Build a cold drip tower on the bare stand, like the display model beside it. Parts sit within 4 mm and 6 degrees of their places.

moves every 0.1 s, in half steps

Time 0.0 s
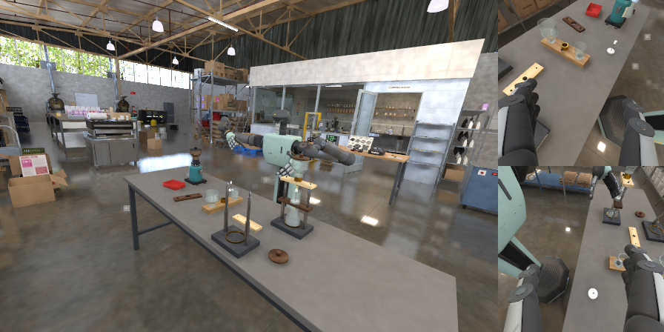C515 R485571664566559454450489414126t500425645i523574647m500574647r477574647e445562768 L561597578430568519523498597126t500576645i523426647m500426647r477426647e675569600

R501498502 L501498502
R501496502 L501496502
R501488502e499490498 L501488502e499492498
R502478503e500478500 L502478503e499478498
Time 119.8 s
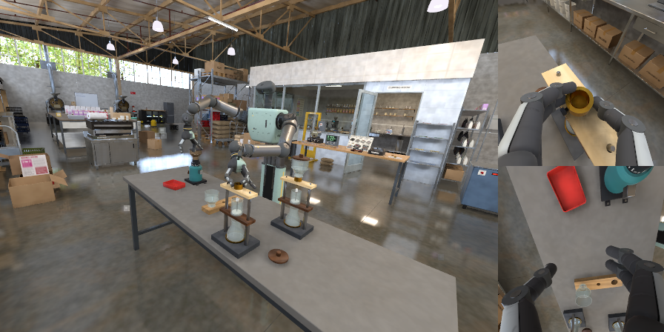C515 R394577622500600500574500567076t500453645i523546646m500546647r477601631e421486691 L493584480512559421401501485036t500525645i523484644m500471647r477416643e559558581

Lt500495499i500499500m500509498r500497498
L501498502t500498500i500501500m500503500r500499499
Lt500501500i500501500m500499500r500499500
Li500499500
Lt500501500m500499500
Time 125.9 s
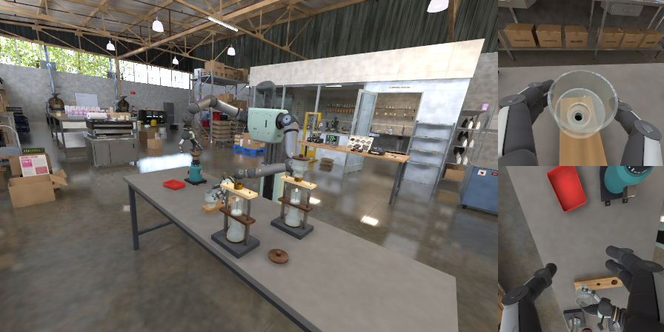C515 R394577622500600500574500567076t500453645i523546646m500546647r477601631e421487691 L451635560430550449441500581085t500553645i523453647m500451647r477400631e580589606

Lt500473498i500522498m500524498r500506505
Lt500473497i500521498m500523498r500506505
Lt500476498i500519498m500521498r500507505
Lt500478499i500517499m500519499r500507504
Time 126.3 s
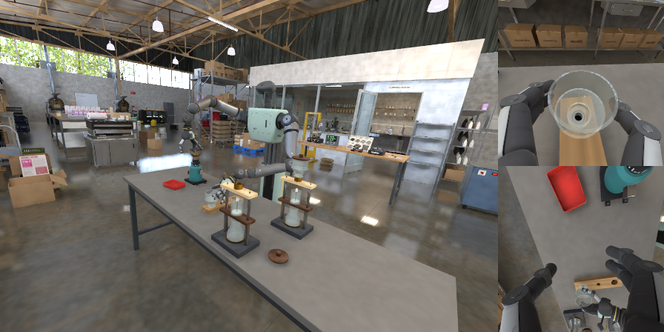C515 R394577622500600500574500567076t500453645i523546646m500546647r477601631e421487691 L451635560430550449441500581083t500553645i523455647m500452647r477406637e580589606

Lt500481499i500515499m500517499r500506504
L500500500t500483499i500513499m500516499r500507504
Lt500484500i500512499m500514499r500507504
Lt500485500i500511499r500505503
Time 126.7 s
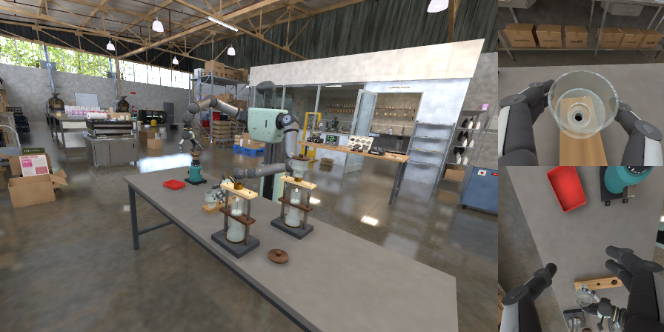C515 R394577622500600500574500567076t500453645i523546646m500546647r477601631e421487691 L451635560430550449441500581084t500553645i523454647m500452647r477414642e580589606

L501500502t500486500m500513499r500504502
Li500510499
L501490502t500487501i500510500m500512500
L501474502t500488500m500511500r500501500
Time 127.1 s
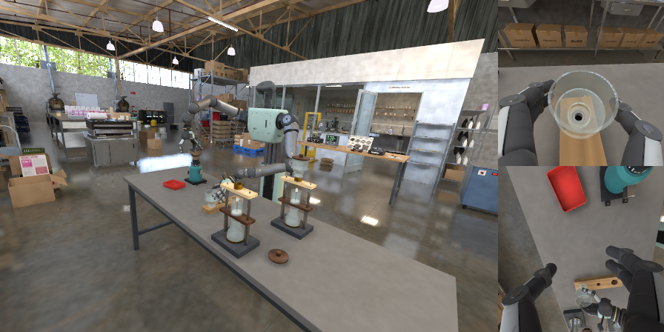C515 R394577622500600500574500567076t500453645i523546646m500546647r477601631e421487691 L451634560430550449441500581084t500554645i523454646m500452646r477420644e580589606

L502450499i500509500r500501500
L504430495r500502500e508486480
L512416482500496500500t500486500i500510500r500502501e511482473
L521408463500492500500t500484500i500512499m500514499e512480475
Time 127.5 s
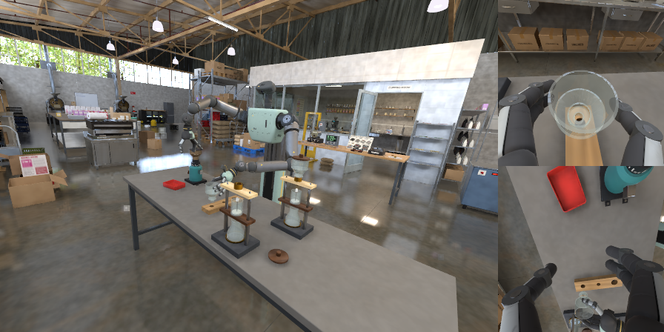C515 R394577622500600500574500567076t500453645i523546646m500546647r477601631e421487691 L452619557431550448439500580084t500553645i523454647m500451646r477422645e582586602

L529406451500490500500t500480500i500515499m500517499e512480475
L530406445501490502500t500475498i500519498m500521498e510478476
L533410443500490500500t500471498i500521498m500523498e505482479
L534410440500490500500i500522498m500524498e501482480
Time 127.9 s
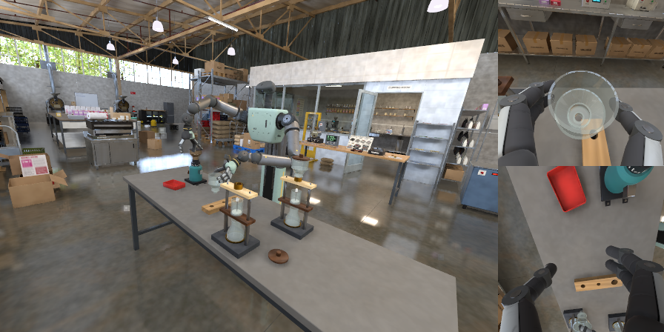C515 R394577622500600500574500567076t500453645i523546646m500546647r477601631e421486691 L458602546435550443434500575083t500553645i523455646m500452646r477422645e585582597

L536414436500488500500t500471497
L536420433498488501500
L540426431500490500500t500472498i500520498m500523498
L542426427500490500500
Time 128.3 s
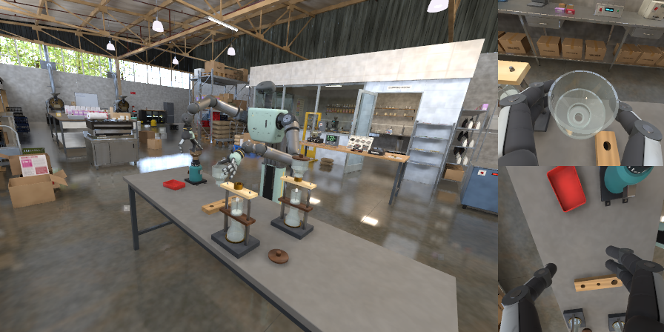C515 R394577622500600500574500567076t500453645i523546646m500546647r477601631e421487691 L467585531440550438428500569083t500553645i523455647m500452646r477422645e585579594

L542426424500488500500t500474498m500522498e470492492
L543430426500488500500e466492490
L542428427500488500500t500475498i500519498m500521498e466480480
L543428426500488500500e471470472
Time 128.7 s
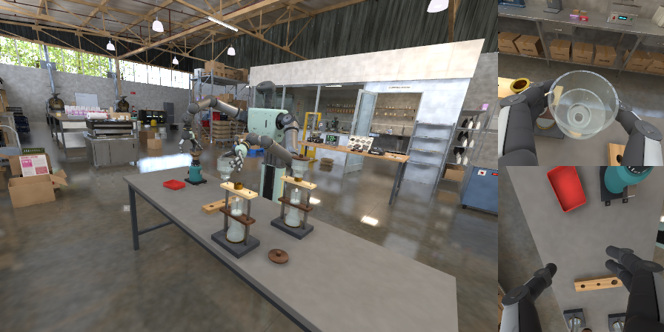C515 R394577622500600500574500567076t500453645i523546646m500546647r477601631e421487691 L477568512446550432422500562083t500553645i523455647m500452646r477422645e579577591

L542428424500488500500e474462469
L546434422500488500500e477458467
L546444419500488500500e486456466
L550460414498488501500t500476499i500518499m500520499e499456467
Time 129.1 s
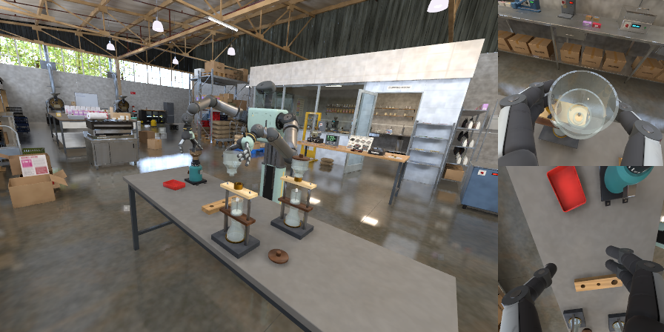C515 R394577622500600500574500567076t500453645i523546646m500546647r477601631e421487691 L487556494452550428417499555083t500553645i523455647m500452646r477422645e574568584

L548474418498490501500e507460471
L542492431500492500500e510468479
L528508453499494498500
L517520479497496500500t500474498i500519498m500521498
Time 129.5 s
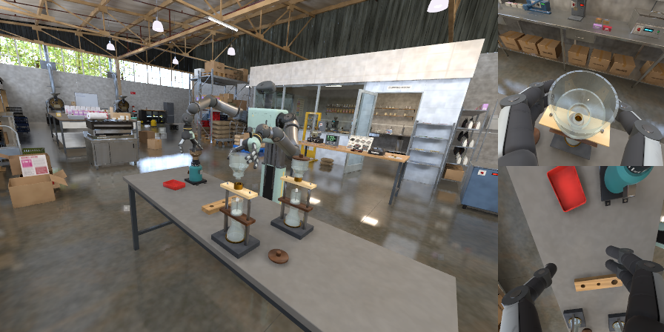C515 R394577622500600500574500567076t500453645i523546646m500546647r477601631e421486691 L494556480456550426414500551083t500553645i523455647m500452646r477422645e577562580

L505520497
L502510503
hold
hold
hold
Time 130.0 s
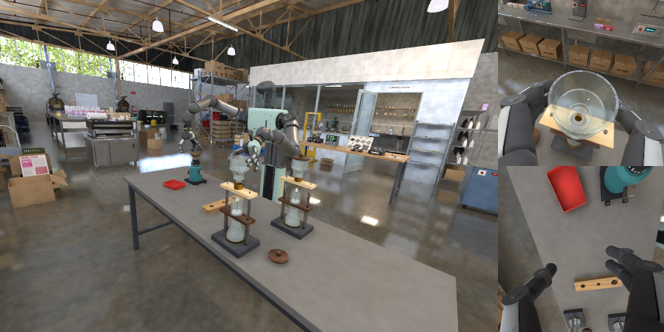C515 R394577622500600500574500567076t500453645i523546646m500546647r477601631e421486691 L495559479456550425414500550083t500553645i523455647m500452646r477422645e578563581

hold
hold
L499494506
L497494507
L499494506
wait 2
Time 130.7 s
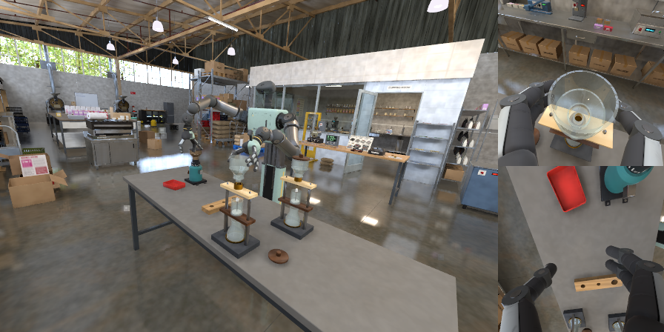C515 R394577622500600500574500567076t500453645i523546646m500546647r477601631e421486691 L494558479456550425414500550083t500553645i523455647m500452646r477422645e578563581

hold
L502500503501500502500
L504504502
L504508502
L502508503
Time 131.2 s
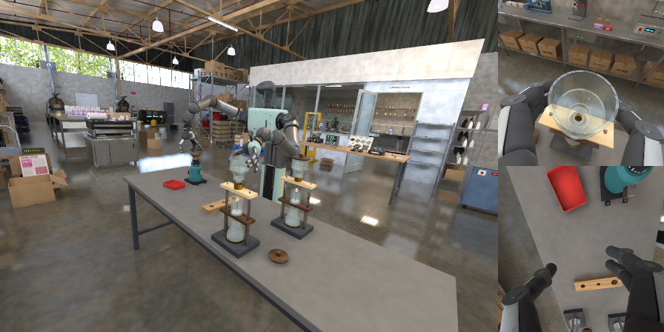C515 R394577622500600500574500567076t500453645i523546646m500546647r477601631e421486691 L495560479456550425414499550083t500553645i523455647m500452646r477422645e578564581

L501508504
L501508504
L502508503
L502508503
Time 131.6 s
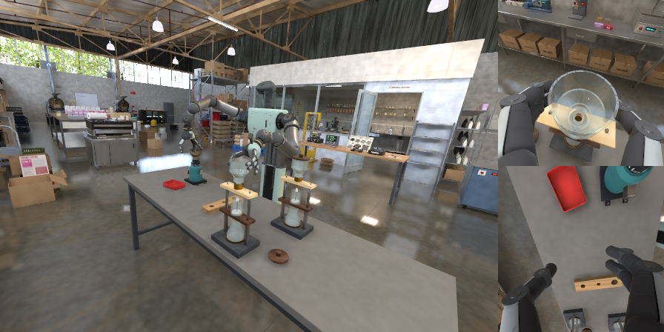C515 R394577622500600500574500567076t500453645i523546646m500546647r477601631e421486691 L495562479456550426414499550083t500553645i523455647m500452646r477422645e579565581

L501506504
L501506504
L501506504
hold
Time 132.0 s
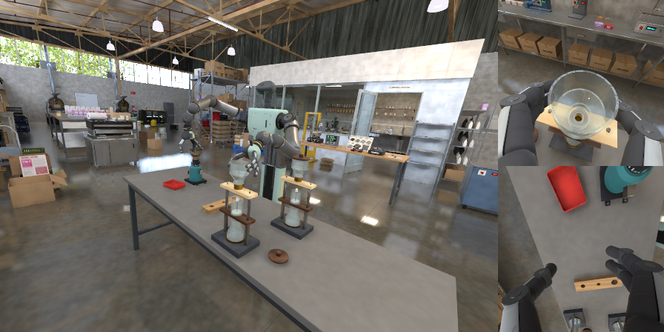C515 R394577622500600500574500567076t500453645i523546646m500546647r477601631e421486691 L495564479456550426414499550083t500553645i523455647m500452646r477422645e580565582

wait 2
Lt500487500i500510499m500511500
L500496503t500501500i500500501m500500501
Li500499500m500499500
hold
Lt500501500i500500499m500500499
Li500499500m500499500
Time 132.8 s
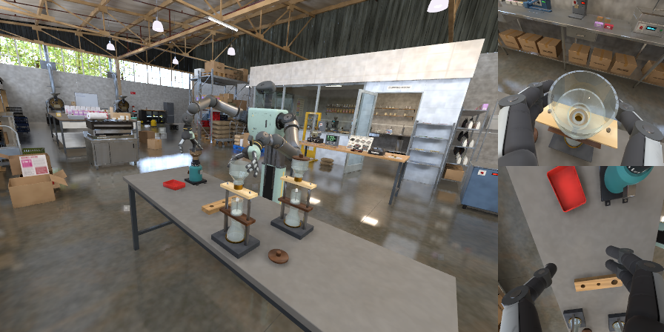C515 R394577622500600500574500567076t500453645i523546646m500546647r477601631e421487691 L495565479456550425414499550087t500555645i523453647m500450646r477422645e580565582

Lt500505500i500495500m500495500r500498499
Lt500510500i500488500m500490500r500487493
L503494508t500511500i500486500m500489500r500483490
L506492513t500507500r500483489
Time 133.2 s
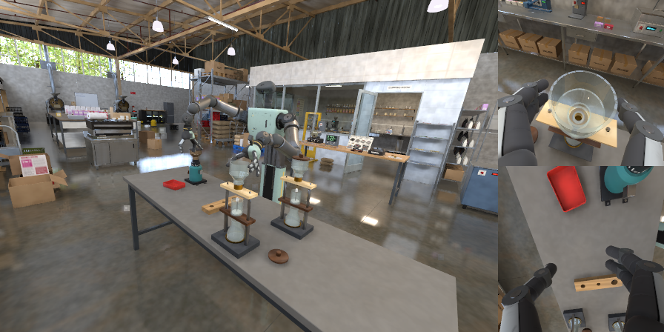C515 R394577622500600500574500567076t500453645i523546646m500546647r477601631e421487691 L495564480456550426414499550106t500564645i523441647m500440647r477410639e580565582

L513486522t500502500r500487491
L521476534t500499500m500499500r500491493e513508505
L529466548r500494495e516512509
L537462552e500524517
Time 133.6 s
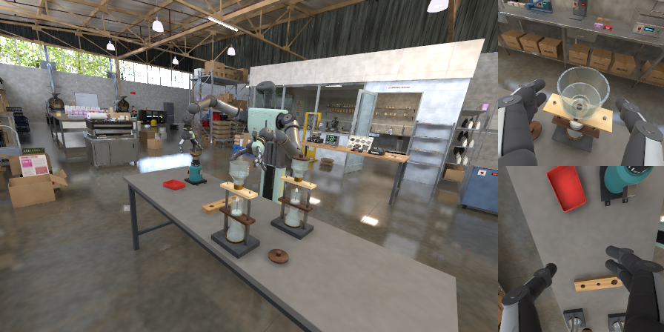C515 R394577622500600500574500567076t500453645i523546646m500546647r477601631e421487691 L500559487456550425414499550108t500564645i523438647m500438647r477401632e583568584

L551466542r500496496e489530522
L564476526r500496496
L571486504
L573494486r500497498
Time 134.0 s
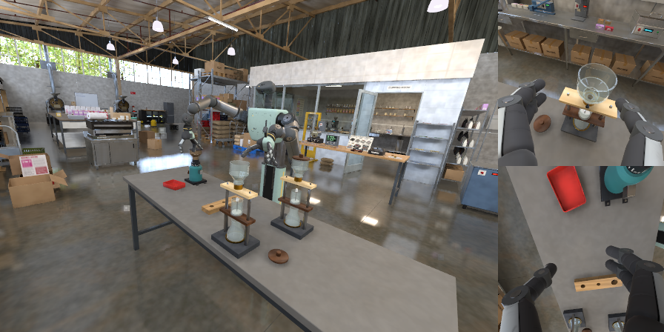C515 R394577622500600500574500567076t500453645i523546646m500546647r477601631e421487691 L514555491456549425414499550108t500564645i523438647m500438647r477400632e583573588

L576498479
L577498478r500497497
L576496479e537488494
L570496481r500499499
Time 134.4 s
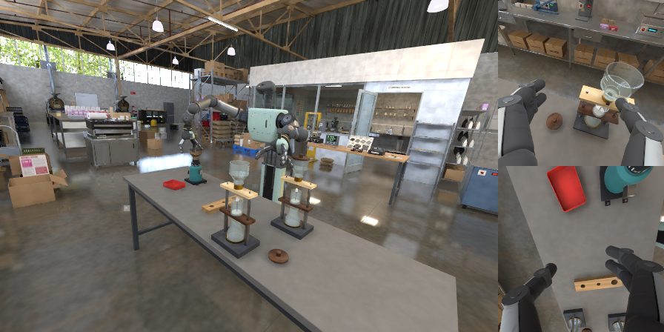C515 R394577622500600500574500567076t500453645i523546646m500546647r477601631e421487691 L531555485456550425414499550108t500564645i523438647m500438647r477398629e590572587

L557496484
L541496489
L521498495
hold
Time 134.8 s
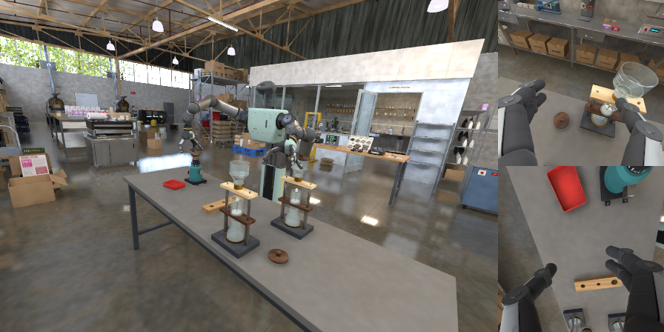C515 R394577622500600500574500567076t500453645i523546646m500546647r477601631e421487691 L538555483456550426414498550108t500564645i523438647m500438647r477397629e595570587

hold
L499496506
hold
B502506500
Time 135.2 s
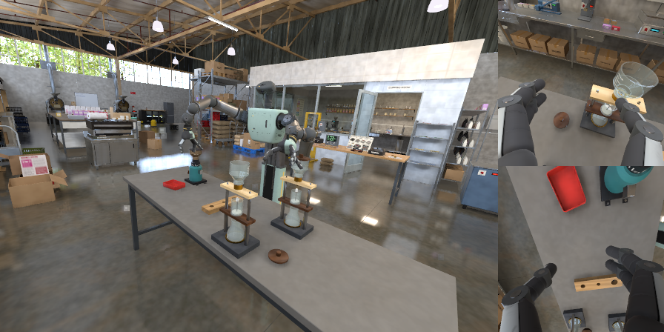C515 R394577622500600500574500567076t500453645i523546646m500546647r477601631e421487691 L538555483456550425414499550108t500564645i523438647m500438647r477397629e595570587

B505516500
B509528500
B512539500
B515548500
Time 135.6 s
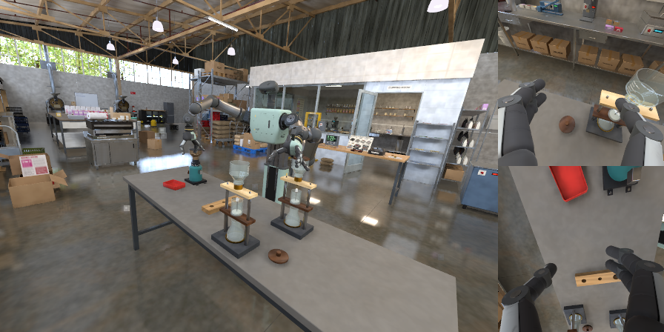C515 R401577610501600499574500567076t500453645i523546646m500546647r477601631e427487681 L545555471456550425414499550108t500564645i523438647m500438647r477397629e601570577

B517554500
B518558500
B519560500
B519560500
